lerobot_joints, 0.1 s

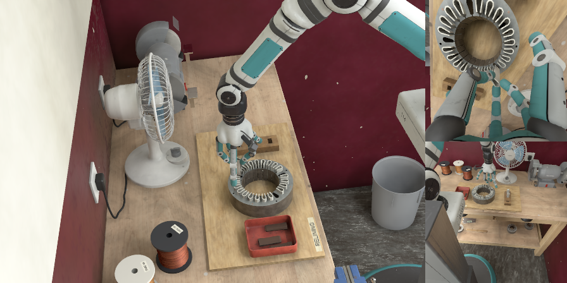R joints 20 46 97 0 37 12, 582 -189 131, 0 0 -100, 84 -54 0, 17, tips 0 -16 146, 89 -29 145, 9 12 146, -11 15 147, -95 -31 143. Torso joints 879. Camera 707 1025 1288, -4 -75 -66, -99 13 -9
{"j1.pos": 20.0, "j2.pos": 45.8, "j3.pos": 97.5, "j4.pos": 0.0, "j5.pos": 36.7, "j6.pos": 12.5, "grip.pos": 11, "thumb_x.pos": 0.0, "thumb_y.pos": -15.9, "thumb_z.pos": 146.4, "index_x.pos": 88.8, "index_y.pos": -28.6, "index_z.pos": 145.0, "middle_x.pos": 8.8, "middle_y.pos": 12.5, "middle_z.pos": 146.4, "ring_x.pos": -10.6, "ring_y.pos": 15.0, "ring_z.pos": 146.8, "little_x.pos": -95.1, "little_y.pos": -30.5, "little_z.pos": 143.2, "t1.pos": 878.8}

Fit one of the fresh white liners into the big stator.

{"j1.pos": 19.5, "j2.pos": 46.3, "j3.pos": 97.1, "j4.pos": -1.9, "j5.pos": 36.8, "j6.pos": 10.5, "grip.pos": 1, "thumb_x.pos": 0.0, "thumb_y.pos": -9.3, "thumb_z.pos": 143.1, "index_x.pos": 89.0, "index_y.pos": -28.5, "index_z.pos": 145.0, "middle_x.pos": 4.2, "middle_y.pos": 8.2, "middle_z.pos": 143.4, "ring_x.pos": -6.1, "ring_y.pos": 9.0, "ring_z.pos": 143.0, "little_x.pos": -99.7, "little_y.pos": -32.0, "little_z.pos": 139.8, "t1.pos": 878.8}
